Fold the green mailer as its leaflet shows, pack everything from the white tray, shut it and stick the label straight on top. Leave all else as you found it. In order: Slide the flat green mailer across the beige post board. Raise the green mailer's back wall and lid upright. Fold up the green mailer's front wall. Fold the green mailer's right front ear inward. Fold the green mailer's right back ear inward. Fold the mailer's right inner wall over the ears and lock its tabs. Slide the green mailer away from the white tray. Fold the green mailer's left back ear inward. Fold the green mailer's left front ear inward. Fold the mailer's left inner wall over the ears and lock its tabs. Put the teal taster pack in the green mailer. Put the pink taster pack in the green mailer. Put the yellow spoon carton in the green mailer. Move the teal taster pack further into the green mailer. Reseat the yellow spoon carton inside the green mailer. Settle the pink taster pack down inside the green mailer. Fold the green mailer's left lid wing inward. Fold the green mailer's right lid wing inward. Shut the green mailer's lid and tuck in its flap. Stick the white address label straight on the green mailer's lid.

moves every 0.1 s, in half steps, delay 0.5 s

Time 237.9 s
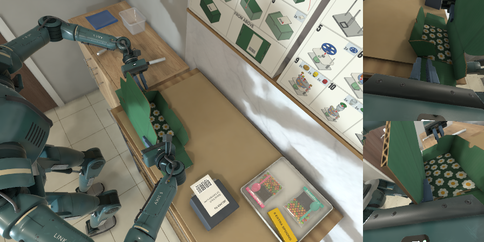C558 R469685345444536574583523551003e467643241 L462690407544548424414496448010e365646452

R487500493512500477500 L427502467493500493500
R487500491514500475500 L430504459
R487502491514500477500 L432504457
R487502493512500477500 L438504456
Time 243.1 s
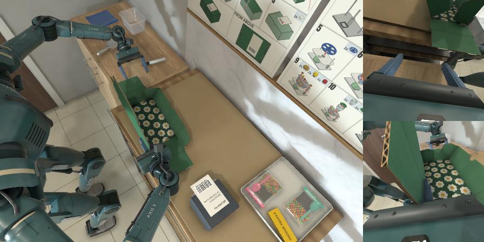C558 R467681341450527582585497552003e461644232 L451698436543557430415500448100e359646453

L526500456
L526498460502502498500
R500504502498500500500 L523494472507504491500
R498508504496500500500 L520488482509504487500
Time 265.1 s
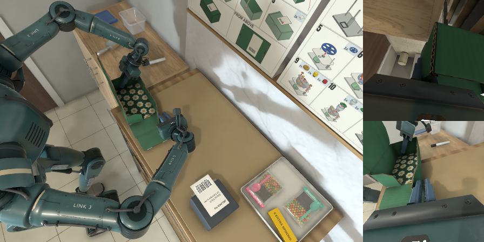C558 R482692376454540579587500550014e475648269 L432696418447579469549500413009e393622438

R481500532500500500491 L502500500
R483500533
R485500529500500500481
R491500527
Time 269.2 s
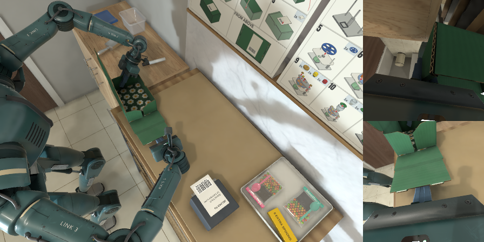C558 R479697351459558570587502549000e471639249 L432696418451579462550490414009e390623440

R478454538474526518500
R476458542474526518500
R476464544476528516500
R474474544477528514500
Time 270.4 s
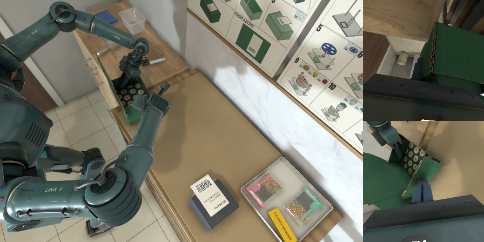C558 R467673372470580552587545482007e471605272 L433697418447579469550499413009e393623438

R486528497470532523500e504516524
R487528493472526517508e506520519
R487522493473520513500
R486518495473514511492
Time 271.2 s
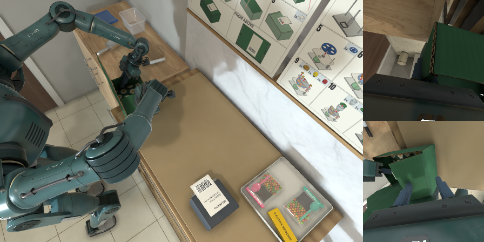C558 R462680377462586533544548425061e469602291 L433696418447579469550500414009e393622438

R490514497478490504500
R496506498492496501500
R500502498498498500500
L500500500
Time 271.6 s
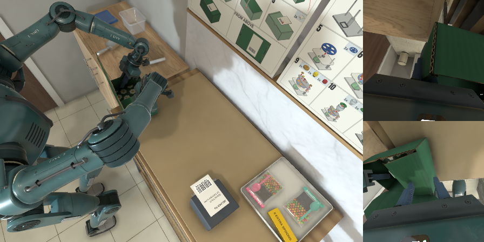C558 R459683377458590513538531413050e467604300 L433696418447579469550500413009e393623438

hold
hold
R498512496486494503495
R497520494473490507488
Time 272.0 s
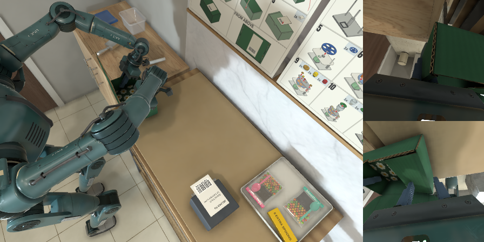C558 R458685376457590499541519411050e466608308 L433696418447579469550500413009e393622438

R495524493469488509500e485552557
R497524490471490511492
R499524488477492512500
R501520488479494510493
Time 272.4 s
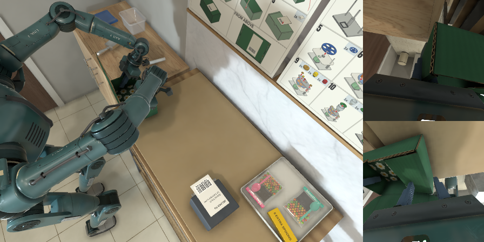C558 R458685376456590498542518411050e465608309 L432696418447579469550500413009e393622438

R508508485468496497500e476542544
R514496483457498486500e465544549
R511494487467500487500
R509496491
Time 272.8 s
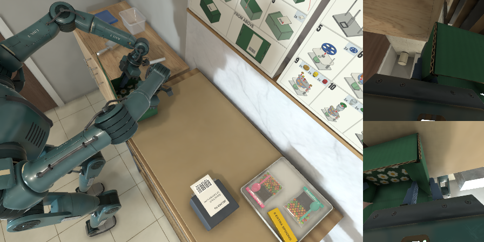C558 R458689375451584477548504412031e462618319 L432696418446579469549500413009e393622438

hold
hold
R505500490494500495490
R505498488491502493490
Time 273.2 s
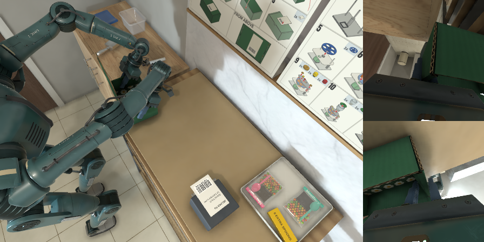C558 R459690373454578457550483415026e457627328 L433696417447579468550499413009e393622438

R507498489492500495490
R507500489496500498490
R505500492506500503490
R502500496513500507491
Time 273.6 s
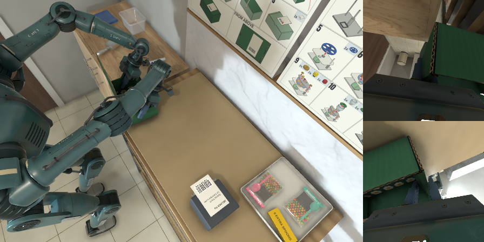C558 R459690373454577456549481415026e455628330 L433696417447579468550498413009e393622438

R500498498519498510493
R500498500519498510494
R502498498512500505495
R502498498502500502500
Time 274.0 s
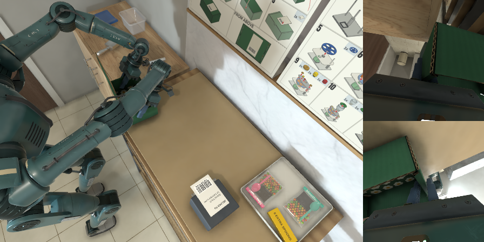C558 R459689373453577457549482414016e456628329 L433697417447579468550498413009e393623438

hold
hold
R502504496496500498504
R502510496494500495500
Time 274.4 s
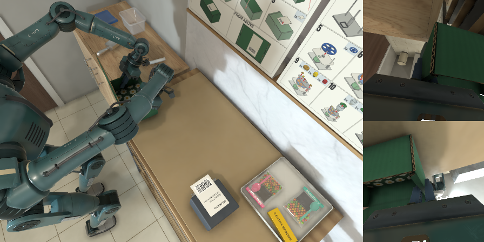C558 R459689373447579468550498413009e461626323 L433696418447579468550499413009e393622438

R503518494492500495500
R503524494492500495500
R502532496
R502538496
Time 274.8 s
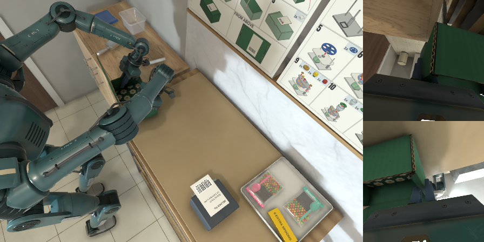C558 R459689373447579468550498413008e461626323 L433696418447579468550499413009e393622438

R502542496494498497504
R503546494494498495510
R503552494495500493504
R500526500
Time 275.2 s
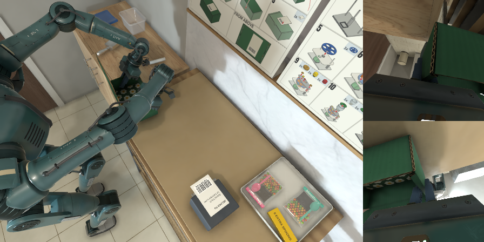C558 R459690373448579467549496413009e461627324 L433696418447579469550500413009e394622437

R500528498
R500536496
R500538496
R498538496
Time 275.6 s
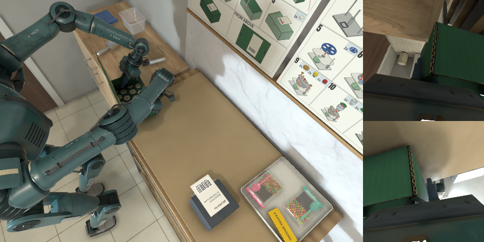C558 R459696372449578465550494414020e460630325 L433697418447579469550499413009e393623438

R497536494
hold
hold
hold
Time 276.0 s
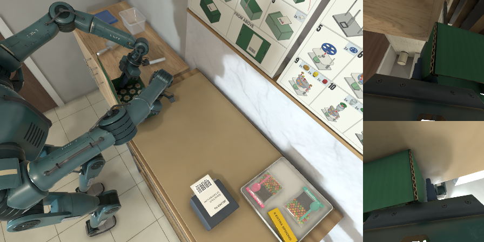C558 R459698373452581467549494413015e460631325 L432696418447579469550500414009e394623438

hold
hold
hold
R493508493491498515508 L501502506
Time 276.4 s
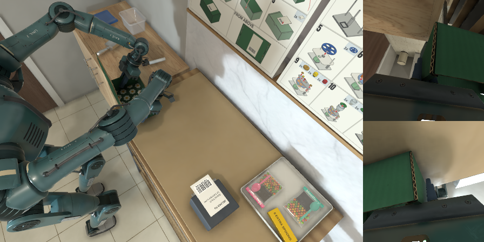C558 R460699373454583469549494413014e461630324 L432696418447579469551500414009e394623438

R495480491492498517500 L502500504
R510440475498496518500 L514500483500500500500
R536404455505496515500e524446456 L528498455500496500500
R578398437505496507500 L543498428502496500500
R609416430504494498504 L550500420500496500500
R609448432505496494500 L540502438500496500500
R590472438505496492503 L533502449
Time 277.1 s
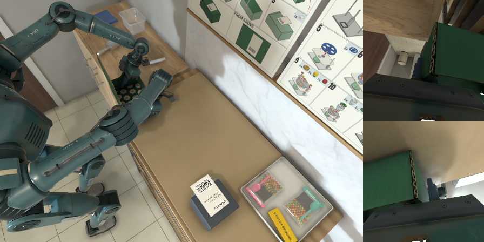C558 R460697373452581467550495413022e461629323 L432696418447579469550500413009e393622438

R582484442505496490500 L528500457500496500500
R580488443505496488503 L526500458
R574494441505498488500 L522502464500498500500
R568498440507498489504 L519502468500498500500e516502475
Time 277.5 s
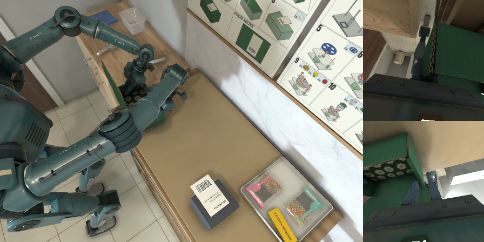C558 R475678361450581469553500415026e466619314 L441696405448579467553500415009e400624431

R564500440507498489500 L519500472e516502475
R560500441507498489500 L517500473500498500510e514500477
R536502463505498492500 L512500483500498500507e507502487
L505492494500498500512
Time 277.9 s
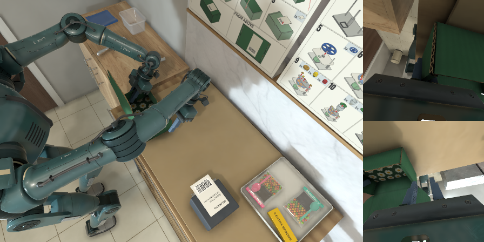C558 R493673348456585472555500416032e469618307 L447696395448579466555500416009e406626425

L500460500
R500500502 L500426504498502496500
L503414512498508482500
L506424525493514465500
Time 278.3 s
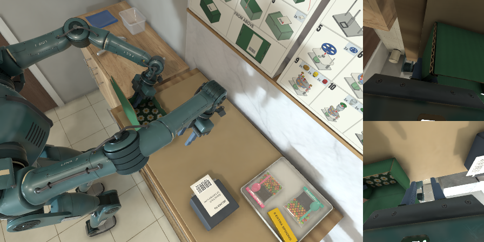C558 R507673335463590476556501417036e472617299 L451696388449579466556500417010e410626420

L499448532491520449500
L487472531488526437500
L481480528487528430503
L481478528487528428500e382488577
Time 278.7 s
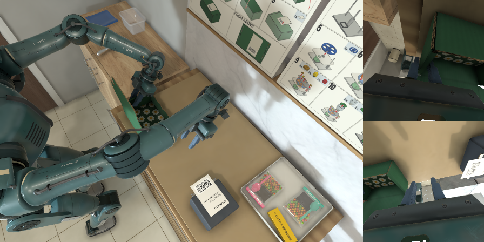C558 R509673334465590476556500417036e472616298 L452688388450579465556499417022e409622420

L481476526487528428500
L480476524487528430500
L480476524489528431500
L478476522489528431500
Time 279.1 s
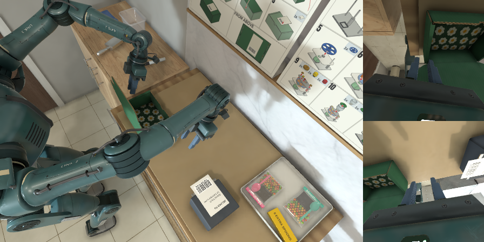C558 R509673334464590476556500417036e472617298 L451676394475590465539477411022e394610434

L477476512487530430500
L478478504487530430503
L479480490487530430500
L478484480487530430500
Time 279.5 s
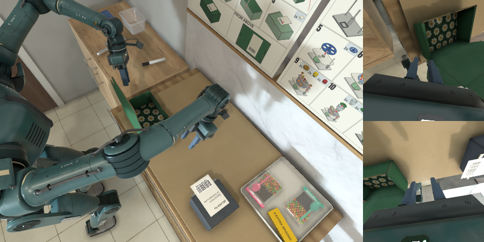C558 R509673334464590476556500417036e472617298 L447670399517589457501456410025e368612449

L478486476488528433500
L478486476488526437500
L476486476488526437500
L476486476490526437500
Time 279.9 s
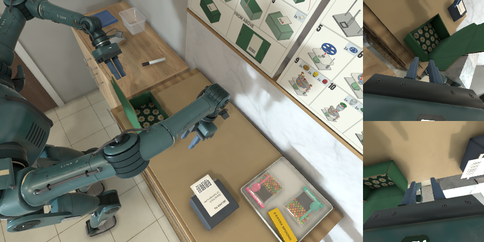C558 R509673334464590476556500417036e472617298 L442665402548566442459459419028e344625455

L480488482491520449500
L489492491495512471500
hold
L500500498
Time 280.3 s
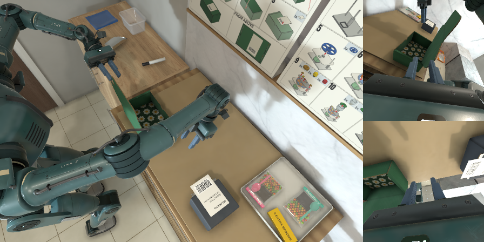C558 R509673334465590476556500417036e472617298 L438661398560532427429480433028e332636455

L500502498500500500500
hold
hold
hold
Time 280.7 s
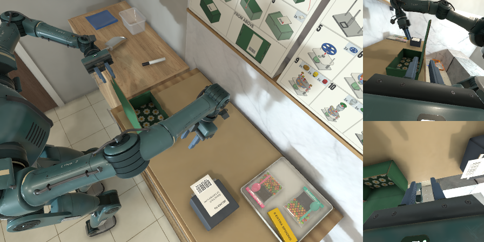C558 R509673334465590476556500417036e472617298 L434659394557508418418502443028e330642454

hold
hold
R498500500 L498500502 B500499500
R496500502 B500497501
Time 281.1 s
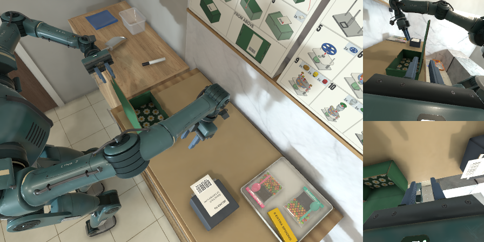C558 R509673334465590476556500417036e472617298 L434659394556507418417504444028e330642454

R496500502 L496500504 B501496502
R496500504500502500500 L496500504 B501496502
R493500505 L495500508500502500500 B501495502
R491498505 L495500508 B501494502
R492498503 L493500507 B502494502
R491500505 L493500509 B502493503
R489502509500502500500 L493500511500502500500 B502492504
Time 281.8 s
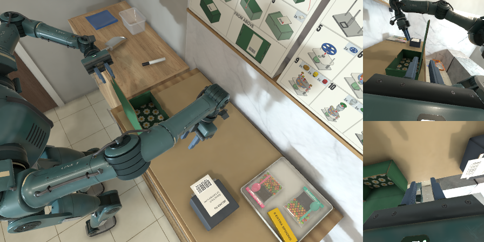C558 R509673333465590476556500417036e473616297 L433659394557507418418504443028e330642453

R487500507 L491500511 B502490504
R487500507500502500500 L489500511 B503490504
R487500509 L489502511500502500500 B503489504
R485500510500502500500e498488500 L490502513 B503489504
